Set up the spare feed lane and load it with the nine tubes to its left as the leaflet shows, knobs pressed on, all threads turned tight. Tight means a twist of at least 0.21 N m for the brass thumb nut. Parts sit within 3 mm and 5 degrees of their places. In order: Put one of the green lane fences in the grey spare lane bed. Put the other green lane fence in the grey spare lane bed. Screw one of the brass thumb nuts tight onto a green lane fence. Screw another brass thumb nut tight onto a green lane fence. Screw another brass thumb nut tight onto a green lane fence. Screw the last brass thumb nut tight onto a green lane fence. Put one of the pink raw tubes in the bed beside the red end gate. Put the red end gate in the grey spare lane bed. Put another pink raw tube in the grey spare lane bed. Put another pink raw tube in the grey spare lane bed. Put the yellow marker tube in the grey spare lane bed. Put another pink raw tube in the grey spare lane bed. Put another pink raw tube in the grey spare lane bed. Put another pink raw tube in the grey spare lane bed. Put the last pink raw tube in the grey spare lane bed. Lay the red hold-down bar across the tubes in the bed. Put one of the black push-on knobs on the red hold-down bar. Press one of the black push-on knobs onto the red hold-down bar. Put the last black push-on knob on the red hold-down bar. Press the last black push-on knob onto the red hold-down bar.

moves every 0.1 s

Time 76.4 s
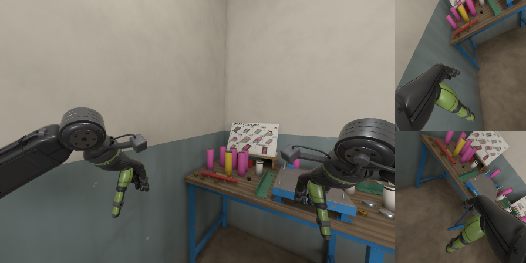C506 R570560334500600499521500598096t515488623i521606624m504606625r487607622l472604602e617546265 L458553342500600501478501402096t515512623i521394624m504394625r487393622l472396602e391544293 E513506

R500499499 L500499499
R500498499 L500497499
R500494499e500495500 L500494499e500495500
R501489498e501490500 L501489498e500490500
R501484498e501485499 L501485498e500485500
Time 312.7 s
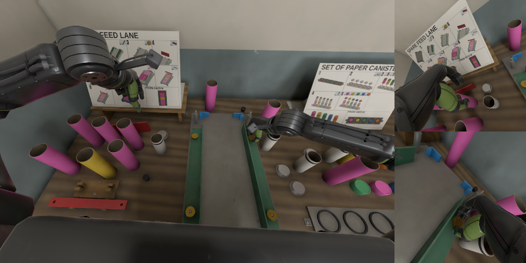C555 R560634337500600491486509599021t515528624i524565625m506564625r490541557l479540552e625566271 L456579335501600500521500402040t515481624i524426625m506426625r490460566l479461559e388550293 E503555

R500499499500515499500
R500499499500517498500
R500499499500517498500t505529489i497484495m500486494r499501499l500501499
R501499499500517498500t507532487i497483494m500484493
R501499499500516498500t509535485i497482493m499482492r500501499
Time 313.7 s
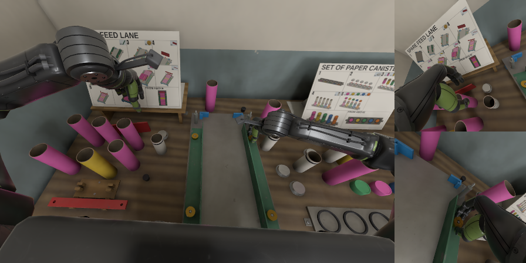C555 R560634336499600491523509597020t511528624i525563625m506565625r490543556l478542551e620570276 L456579334501600500521500402040t515481624i524426625m506426625r490460566l479461559e388550293 E503555

Rt503510498i499495499m500495499
Rt500499500i500501500m500501500
Rt500497500i500503500m500503500
Rt500496500i500505500m500505500
Rt502494500i499507500m500507500r500498503l500498504
Rt503496500i499505500m500504500r500499503l500499503
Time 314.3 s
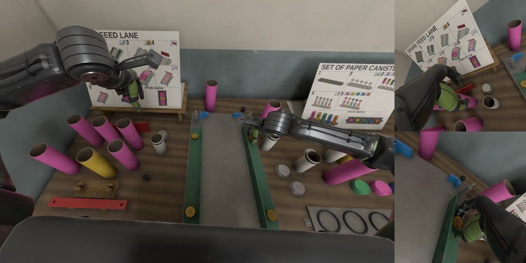C555 R560634336499600491523509597034t512522624i525571626m506572626r490542558l478541553e620570276 L456579335501600500521500402040t515481624i524426625m506426625r490460566l479461559e388550293 E503555

Rt503498500i499502500r500498506l501498505
Rt502501500m500499500r500499505l501500503
Rr500500504l500500503
Rt501501500r500500502l500500502
R500499499500496500500r500500502
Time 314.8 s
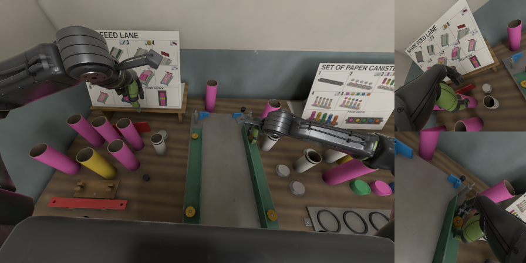C555 R560634336499600491523509597034t514522624i524571626m506571626r490541564l478540557e620570276 L456579335501600500521500402040t515481624i524426625m506426625r490460566l479461559e388550293 E503555

R500499499500492500500l500500501
R500499499500488501500r500500502l500500501
R499499499501485502500
R500498499501484502500
R500499499500484502500l501499501e506491494
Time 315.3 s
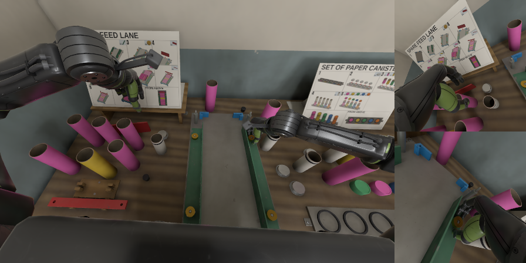C555 R560634336500600491497509600034t515522624i524571626m506571626r490541566l478540559e623568272 L456579335501600500521500402040t515481624i524426625m506426625r490460566l479461559e388550293 E503555

R500499500500487501500
R500499499500491501500
hold
hold
hold
Rt500504500i500494500m500494500
